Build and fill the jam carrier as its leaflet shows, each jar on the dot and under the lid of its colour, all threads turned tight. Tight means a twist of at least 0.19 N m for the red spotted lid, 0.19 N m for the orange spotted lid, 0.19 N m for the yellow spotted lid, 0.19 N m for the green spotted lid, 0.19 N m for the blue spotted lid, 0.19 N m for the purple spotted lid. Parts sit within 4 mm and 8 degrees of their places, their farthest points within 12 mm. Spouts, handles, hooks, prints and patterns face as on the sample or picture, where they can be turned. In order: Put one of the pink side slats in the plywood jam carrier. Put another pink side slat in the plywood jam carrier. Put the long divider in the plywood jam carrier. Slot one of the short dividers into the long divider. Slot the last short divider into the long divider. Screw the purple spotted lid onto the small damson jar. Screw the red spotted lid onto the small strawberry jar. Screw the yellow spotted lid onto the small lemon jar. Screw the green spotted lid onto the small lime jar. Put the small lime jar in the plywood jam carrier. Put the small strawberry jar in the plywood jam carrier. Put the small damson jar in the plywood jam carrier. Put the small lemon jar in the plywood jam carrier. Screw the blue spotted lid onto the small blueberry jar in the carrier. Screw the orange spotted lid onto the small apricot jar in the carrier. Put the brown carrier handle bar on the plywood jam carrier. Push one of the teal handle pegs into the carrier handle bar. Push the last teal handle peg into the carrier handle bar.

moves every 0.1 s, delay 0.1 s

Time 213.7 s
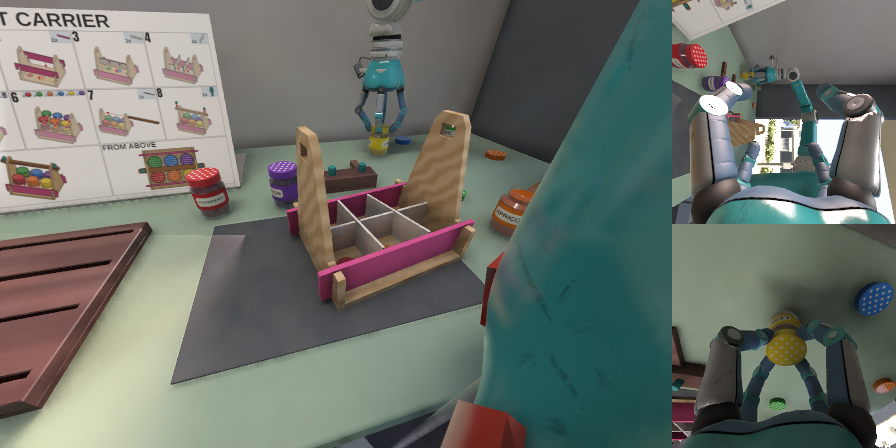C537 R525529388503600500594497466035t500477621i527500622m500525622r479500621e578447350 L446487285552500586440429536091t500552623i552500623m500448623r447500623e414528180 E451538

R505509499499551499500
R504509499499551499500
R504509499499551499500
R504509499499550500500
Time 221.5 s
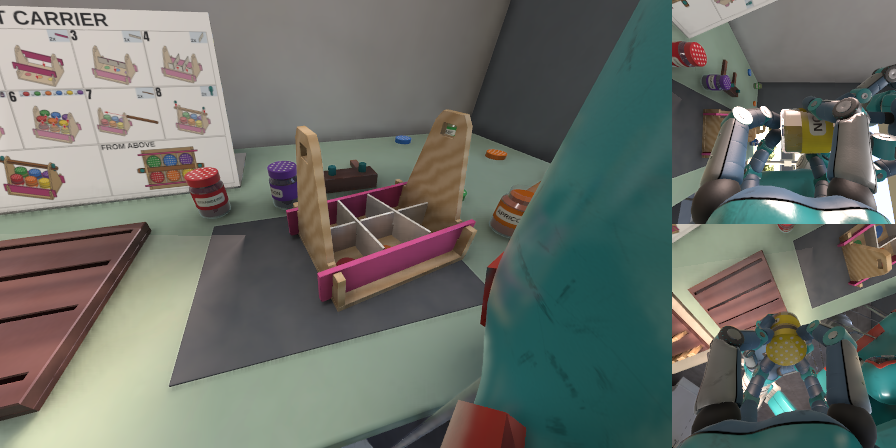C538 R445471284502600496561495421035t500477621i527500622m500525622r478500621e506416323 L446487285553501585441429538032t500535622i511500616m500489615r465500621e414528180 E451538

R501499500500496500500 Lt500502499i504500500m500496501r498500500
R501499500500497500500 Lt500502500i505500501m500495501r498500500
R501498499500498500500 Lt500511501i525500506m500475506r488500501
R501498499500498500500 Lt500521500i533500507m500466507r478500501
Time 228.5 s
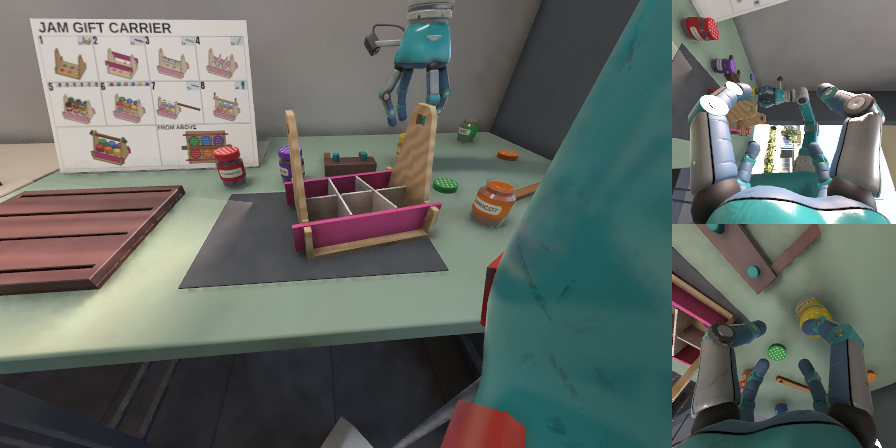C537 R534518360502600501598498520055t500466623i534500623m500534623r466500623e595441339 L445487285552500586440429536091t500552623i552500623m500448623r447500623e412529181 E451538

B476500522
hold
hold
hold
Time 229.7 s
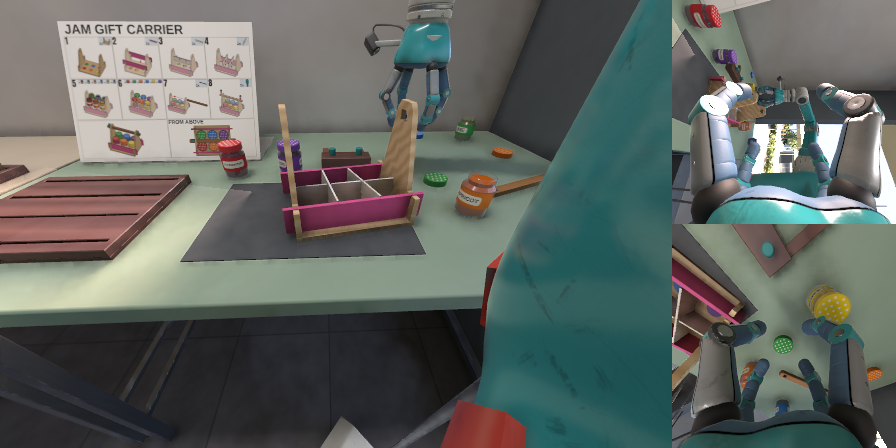C538 R534518360502600501598498520055t500466623i534500623m500534623r466500623e598441337 L445487285552500586440429536091t500552623i552500623m500448623r447500623e414528179 E451538

R513504491500506501500
R523511484500508501500
R530518479500510501500
R529523480499510501500
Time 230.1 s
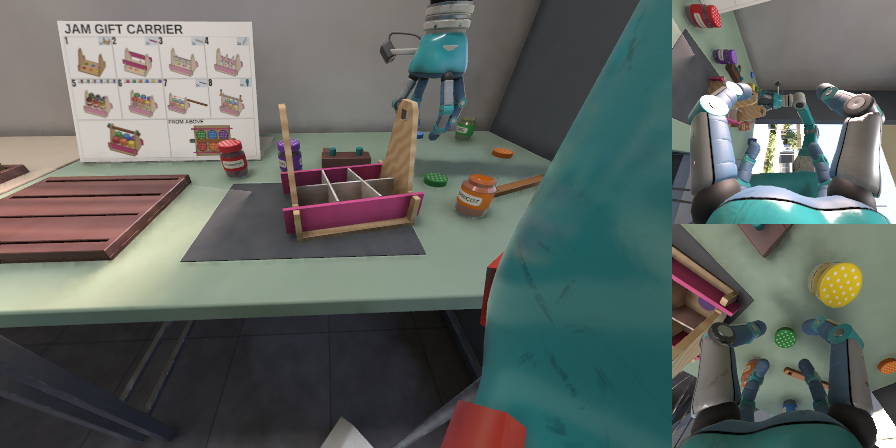C538 R541522355501600501599499511055t500466623i534500623m500534623r466500623e602441333 L445487285552500586440429536091t500552623i552500623m500448623r447500623e414528179 E451538

R523524484499508501500
R513519491500505500500
R505513497
R501507499
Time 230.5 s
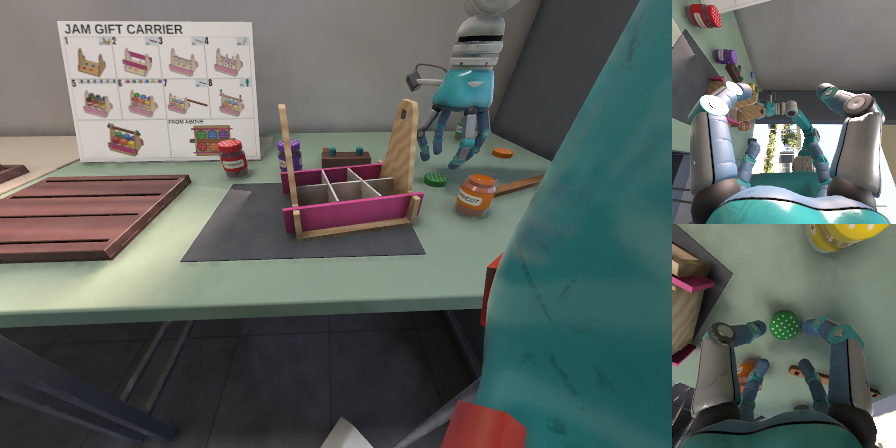C538 R549532350500600500600500500055t500466623i534500623m500534623r466500623e606440328 L445487285552500586440429536091t500552623i552500623m500448623r447500623e414528179 E451538

hold
hold
hold
R499500501
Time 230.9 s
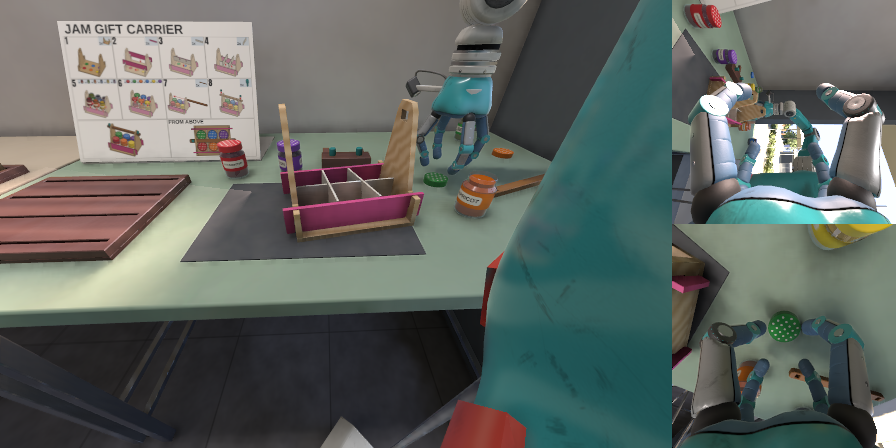C538 R549533349500600500600500500055t500466623i534500623m500534623r466500623e606440329 L445487285552500586440429536091t500552623i552500623m500448623r447500623e414528179 E451538

R499502501
R499505501
R499508501
R499510501500500501500
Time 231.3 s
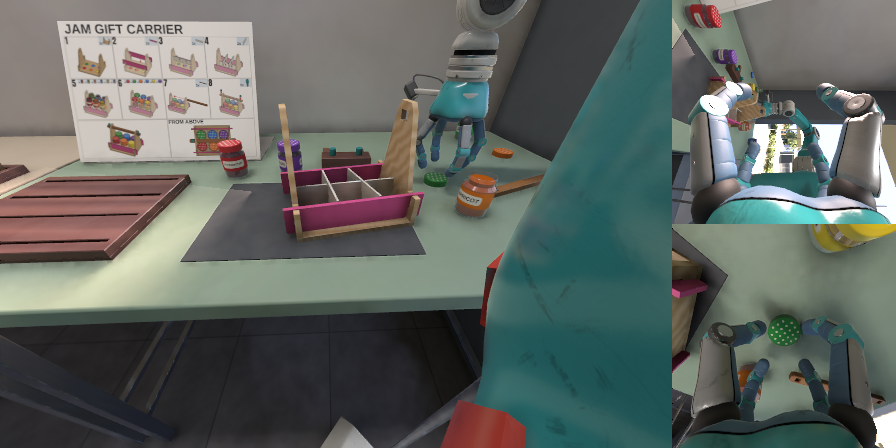C538 R548535350500600500600500500055t500466623i534500623m500534623r466500623e605441330 L445487285552500586440429536091t500552623i552500623m500448623r447500623e414528179 E451538

R499512501
R500511500
R500509500t500503501i495500500m500497501r504500500
R500506500t500504501i494500500m500496501r505500500
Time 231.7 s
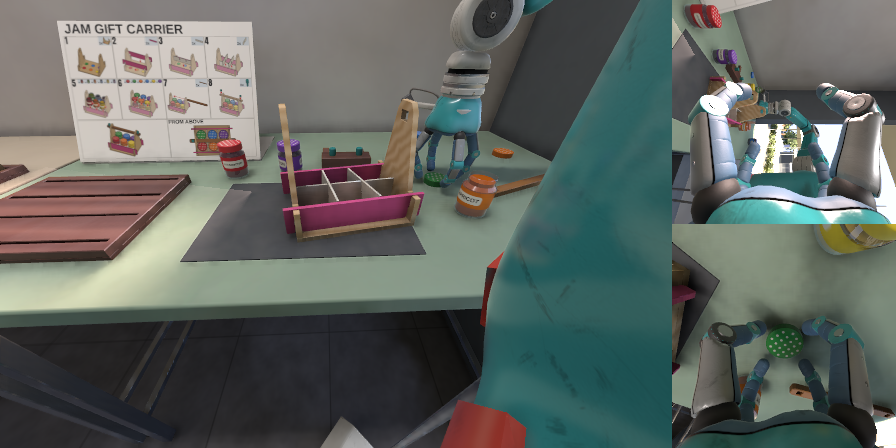C538 R548541350500600500600500500054t500467623i534500623m500534623r466500623e602442334 L445487285552500586440429536091t500552623i552500623m500448623r447500623e414528179 E451538

R500504500t500504500i494500500m500496500r505500500
Rt500506500i494500500m500494500r505500500
Rt500506500i495500500m500494500r505500500
Rt500505500i494500500m500495500r505500500
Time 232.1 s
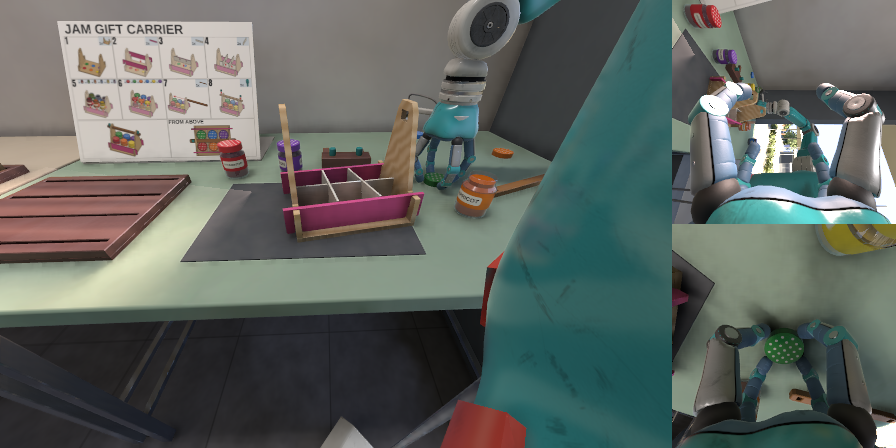C538 R548542351500600500600500500043t500472623i528500623m500529623r472500623e602443334 L445487285552500586440429536091t500552623i552500623m500448623r447500623e414528179 E451538

Rt500501500i494500500m500499500r505500500
Rt500508497i489500496m500488496r511500496
Rt500522489i470500484m500469484r529500484
Rt500532479i458500468m500457468r542500468
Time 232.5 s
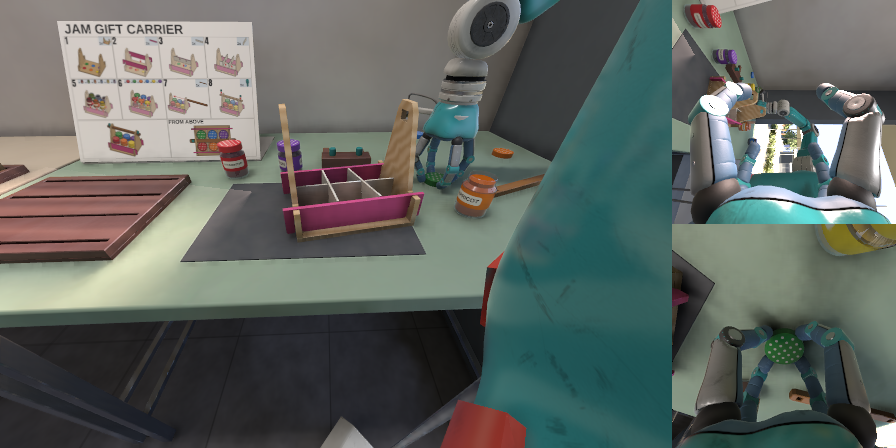C538 R548542351500600500600500500038t500475623i525500623m500526623r474500623e602443334 L445487285552500586440429536091t500552623i552500623m500448623r447500623e414528179 E451538

R501498499t500534477i456500464m500456464r543500465
R501494500t500532478m500456465
R503488504500501500500i457500465
R509484514500505500500r542500467
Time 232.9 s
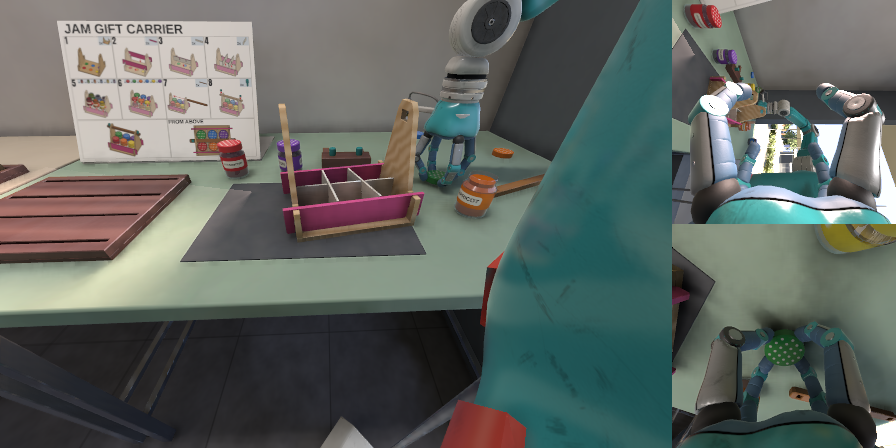C538 R548541351500600500600500500035t500477622i524500622m500525622r476500622e602442334 L445487285552500586440429536091t500552623i552500623m500448623r447500623e414528179 E451538

R517481526500511500500
R525480537500518500500
R531479545500524499500
R533480548500527499500
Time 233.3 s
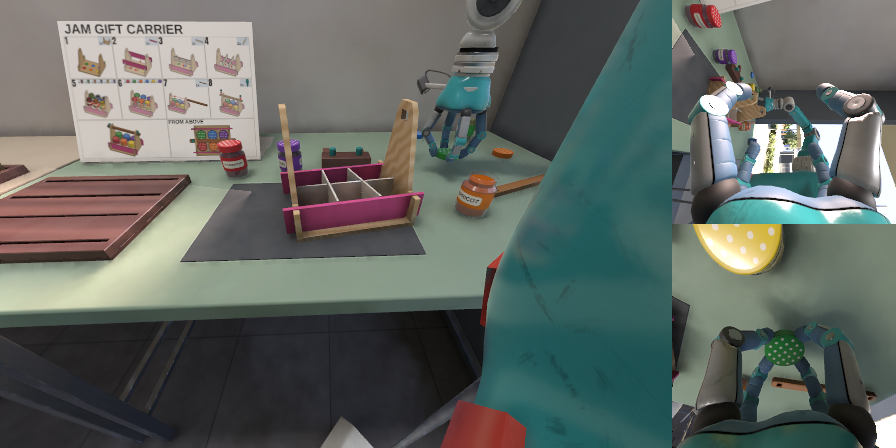C538 R557533364500600500598500480035t500477622i524500622m500525622r476500622e606440329 L445487285552500586440429536091t500552623i552500623m500448623r447500623e414528179 E451538

R534481549501528500500e501503500
R534483549501529500500
R533483550501529499500
R534484550500529499500
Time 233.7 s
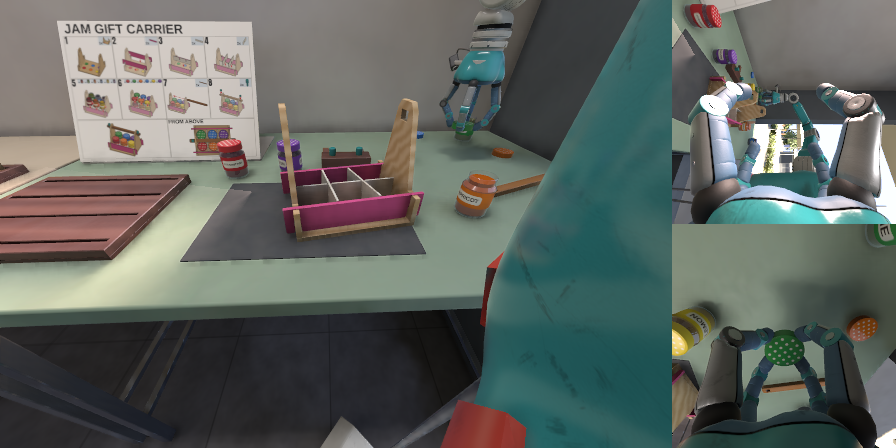C538 R571525385499600500580500440035t500477622i524500622m500525622r476500622e606440329 L445487285552500586440429536091t500552623i552500623m500448623r447500623e414528179 E451538

R534485550501528499500
R532487547501527499500
R529489543501525499500
R524494534501519499500
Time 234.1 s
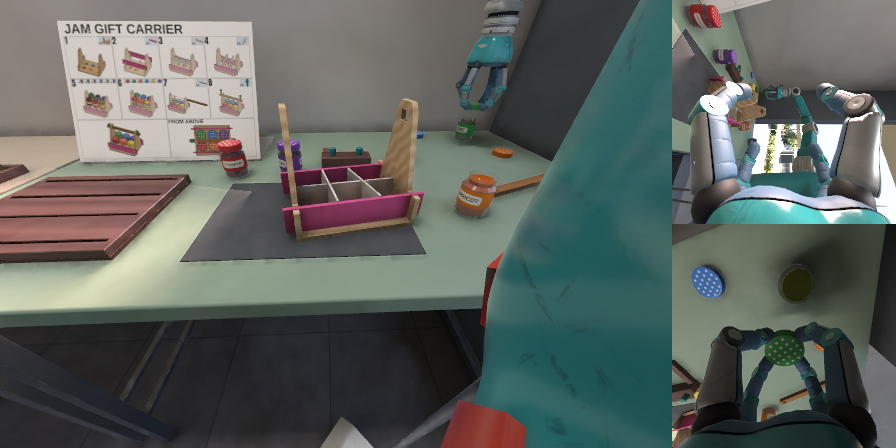C538 R585519406499600500549500413035t500477622i524500622m500525622r476500622e599444337 L445487285552500586440429536091t500552623i552500623m500448623r447500623e414528179 E451538

R518499525501513499500
R511503514501507500500
R505506505501503500500
R502504501
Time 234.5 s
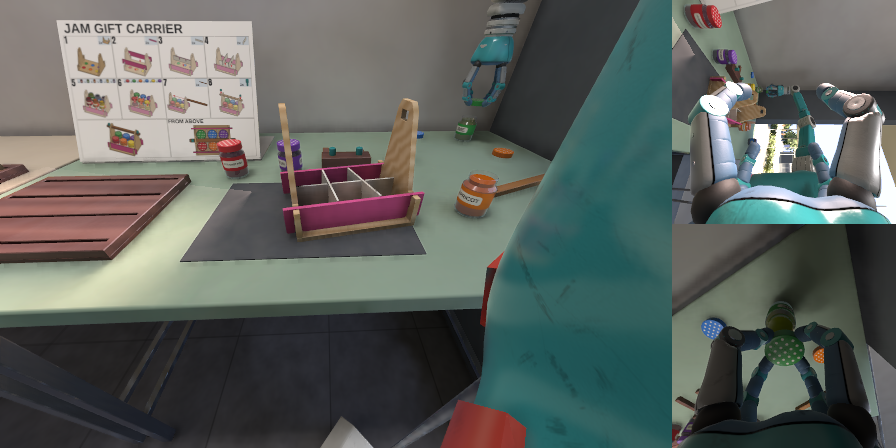C538 R591520415499600500534500406035t500477622i524500622m500525622r476500622e590450345 L445487285552500586440429537091t500552623i552500623m500448623r447500623e414528179 E451538

hold
hold
hold
R501500500500501500500
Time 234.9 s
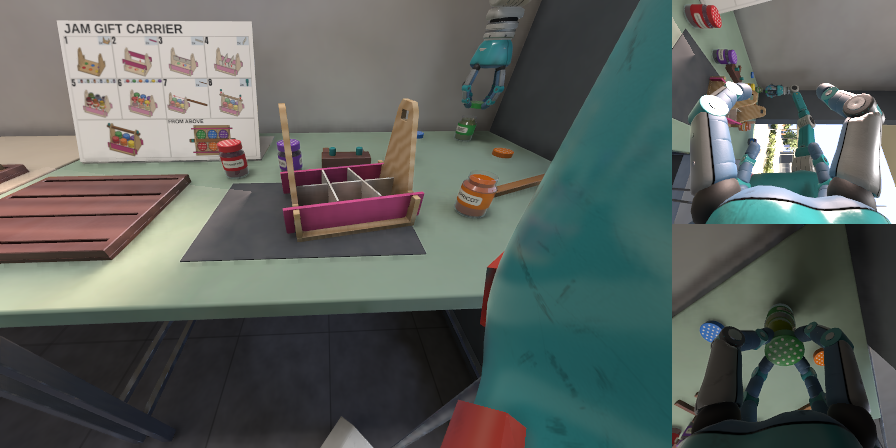C538 R591521416500600500533500406035t500477622i524500622m500525622r476500622e590451345 L445487285552500586440429536091t500552623i552500623m500448623r447500623e414528179 E451538

R500503501499504500500
R499507503497507500500e485509509
R498510504497508500500
R498510504498507500500
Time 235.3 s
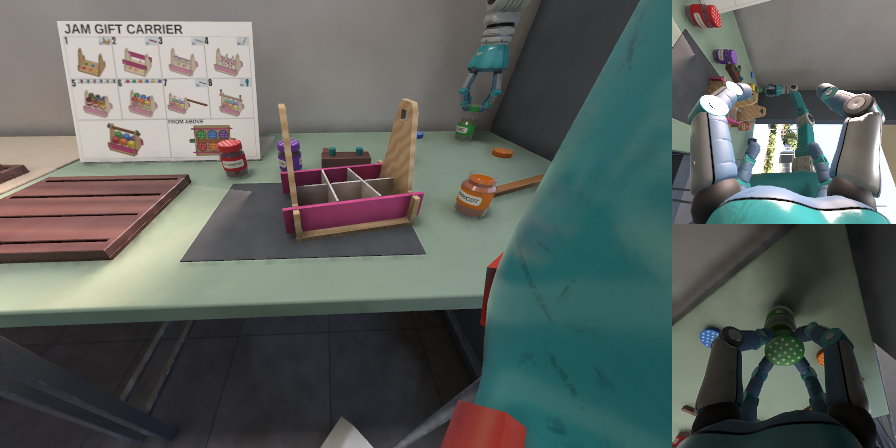C538 R591524417500600498526498404035t500477622i524500622m500525622r476500622e586453347 L445487285552500586440429536091t500552623i552500623m500448623r447500623e414528179 E451538

R500511501498506500500
R500510500499505500500
R500508500500506500500
R501506500500514500500
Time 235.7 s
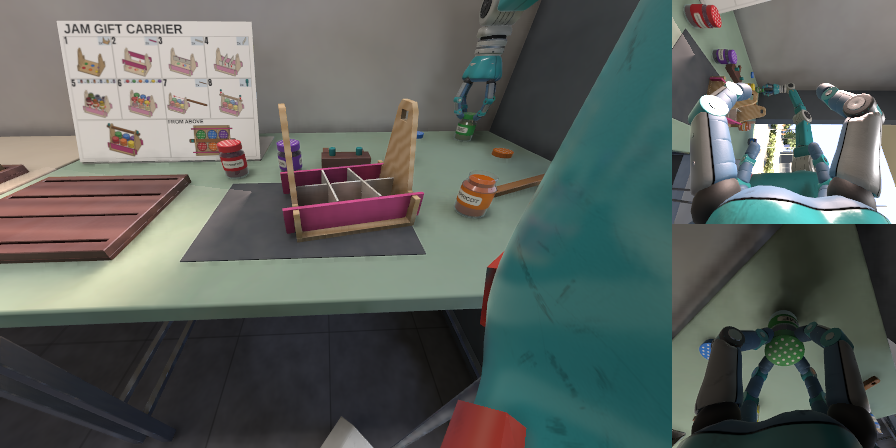C538 R590529417499600495517496402035t500477622i524500622m500525622r476500622e582459350 L445487285552500586440429537091t500552623i552500623m500448623r447500623e414528179 E451538

R501507499500524500500
R501509498500535500500
R501510498500543500500
R501510498499546500500
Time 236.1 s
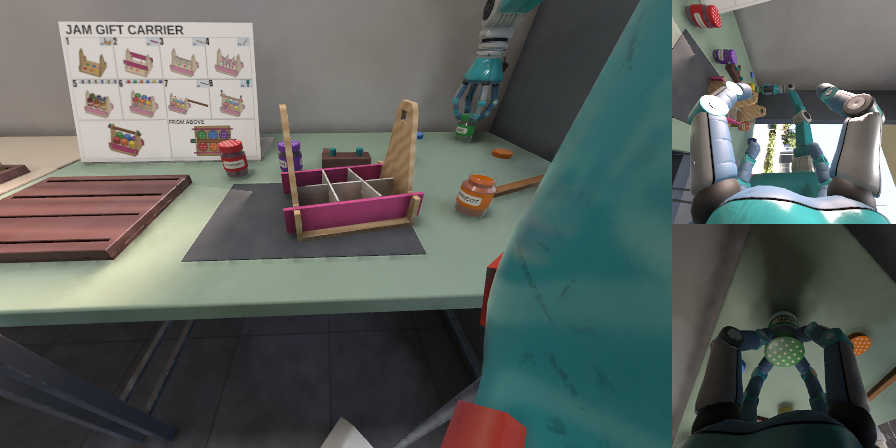C537 R591529418497600497476497403035t500477622i524500622m500525622r475500622e583459350 L445487285552500586440429536091t500552623i552500623m500448623r447500623e414528180 E451538

R501510498499548500500
R501510497499550499500
R501510497499550500500
R500510498499550500500
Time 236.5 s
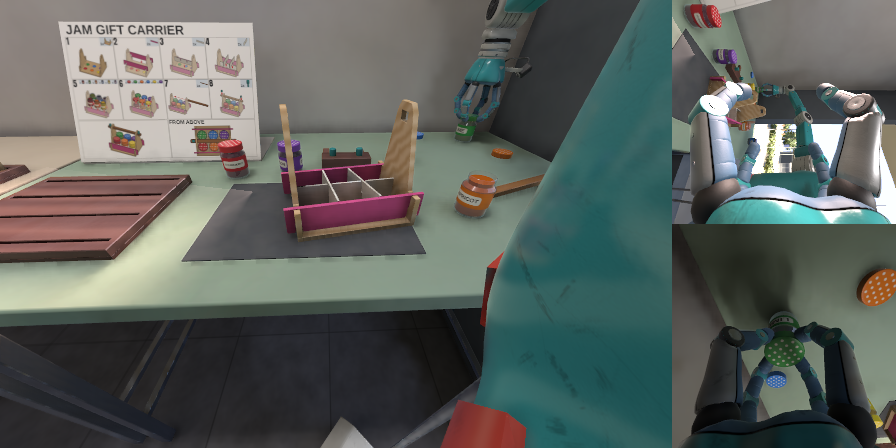C537 R591529417495600500417496444035t500477621i524500622m500525622r475500622e585457349 L445487285552500586440429536091t500552623i552500623m500448623r447500623e414528180 E451538

R500510498499549500500
R500509498500550500500
R500509498500550500500e500493500
R500509498499550500500
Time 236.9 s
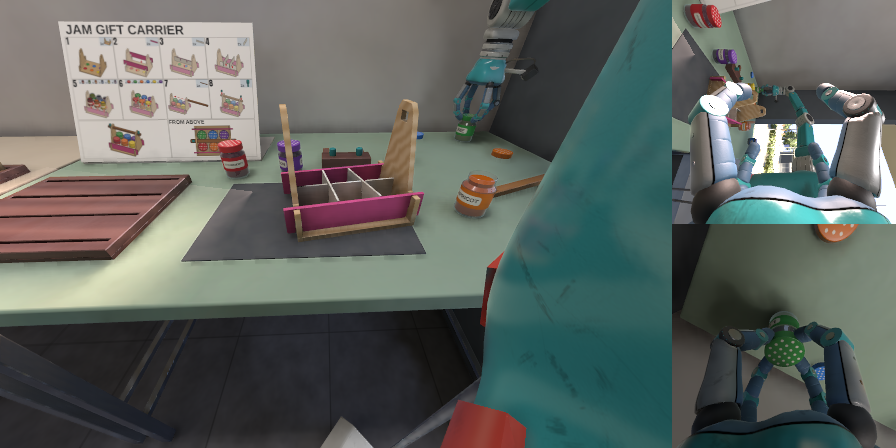C537 R591529417495600504401495515035t500477621i524500621m500526622r475500622e587454348 L445487285552500586440429536091t500552623i552500623m500448623r447500623e414529180 E451538

R499509498499549500500
R499509498500548499500
R500509498500545499500
R500509499500534500500
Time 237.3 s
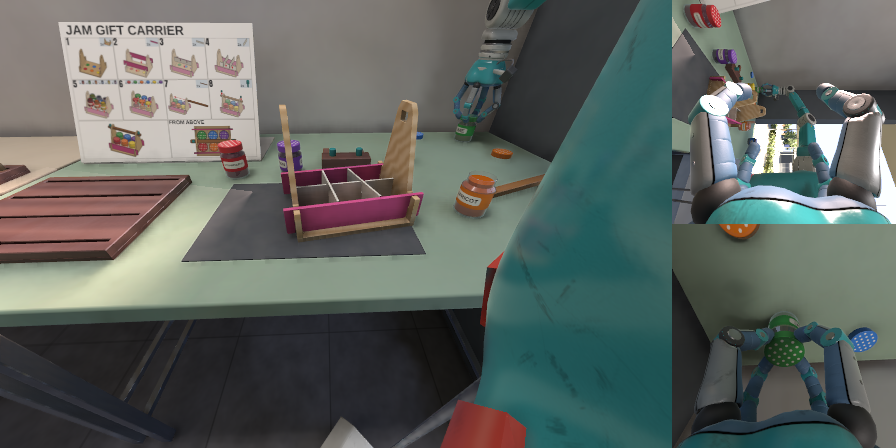C537 R591530417499600505436495577035t500477621i524500621m500526622r475500622e587451347 L445487285552500586440429536091t500552623i552500623m500448623r447500623e414529180 E451538

R500508499500522500500
R500508499499511500500
R500508499499504500500
hold
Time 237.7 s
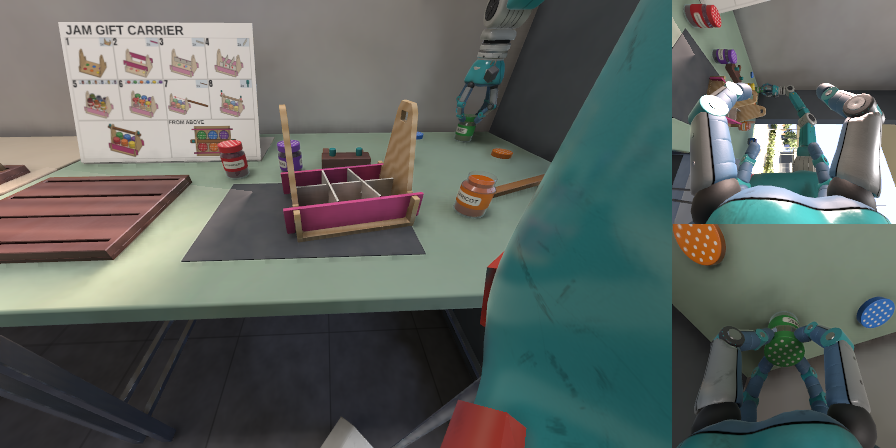C537 R591530417499600505460495592035t500477621i524500621m500526622r475500622e587451347 L445487285552500586440429536091t500552623i552500623m500448623r447500623e414529180 E451538

hold
R500502499
R499495498
R493486493500497500500
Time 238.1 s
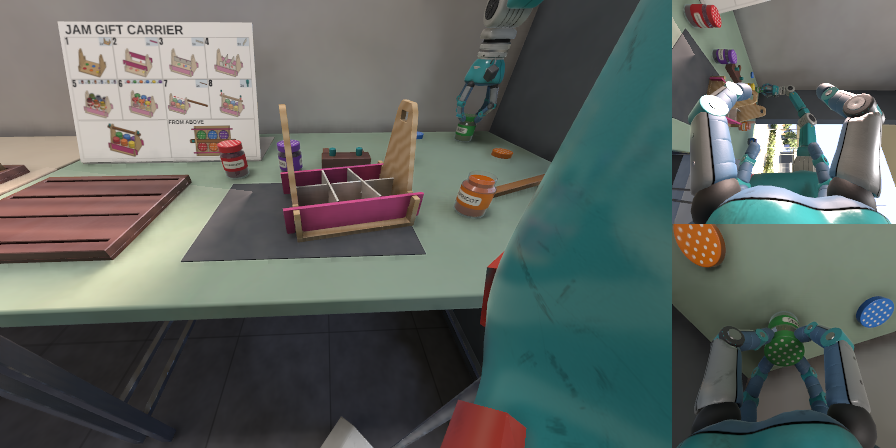C538 R590529416499600505461495592035t500477621i524500622m500525622r475500622e587450347 L445487285552500586440429536091t500552623i552500623m500448623r447500623e414528179 E451538

R484476486500494500500
R473473476500489500500
R463474469500482500500
R458475465500475500500
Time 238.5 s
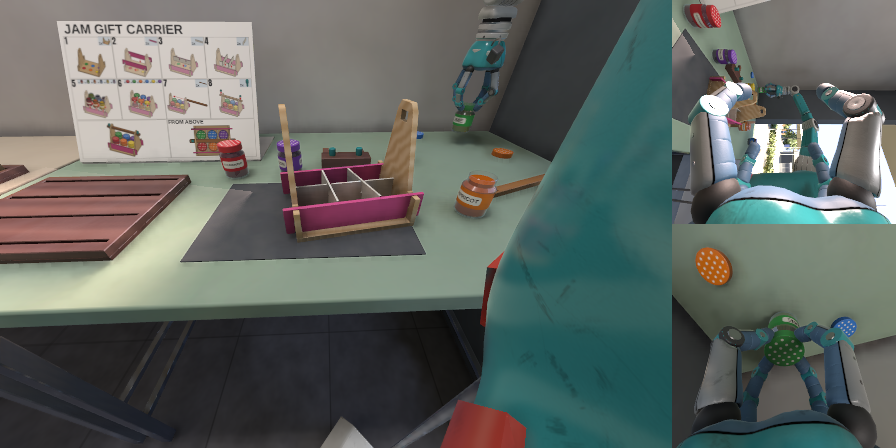C538 R581520409499600505449495586035t500477621i524500622m500525622r475500622e594444341 L445487285552500586440429536091t500552623i552500623m500448623r447500623e414528179 E451538

R456476462500468500500
R455478462499461501500
R455480462499455501500
R454481461499451500500
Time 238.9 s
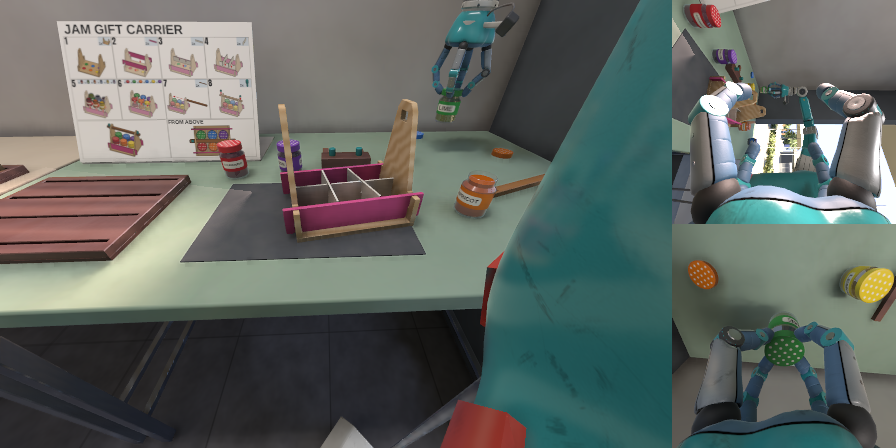C538 R562511393497600504413495549035t500477621i524500622m500525622r475500622e603442332 L445487285552500586440429536091t500552623i552500623m500448623r447500623e414528179 E451538

R454480461499449500500
R455481462499449501500
R455482462499449501500
R455482462499449500500
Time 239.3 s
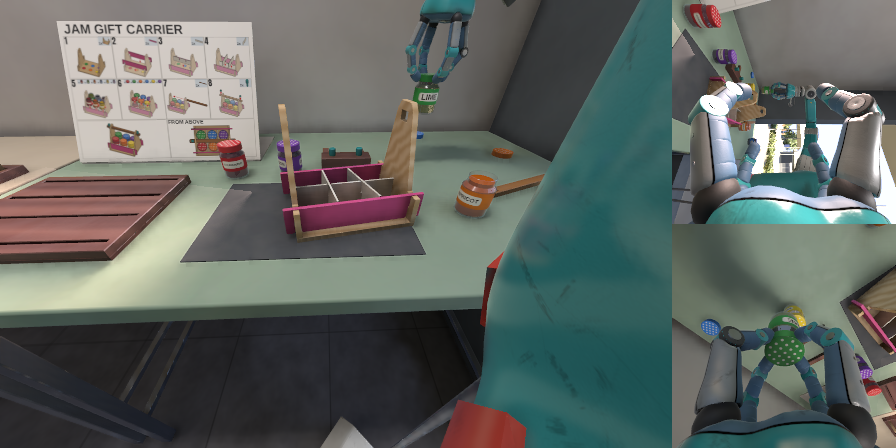C538 R542503376495600501403495474035t500477621i524500622m500525622r475500622e603441332 L445487285552500586440429536091t500552623i552500623m500448623r447500623e414528179 E451538

R454481462499449500500
R455482462499450501500
R455482462499450501500
R455482461499449501500e465488517
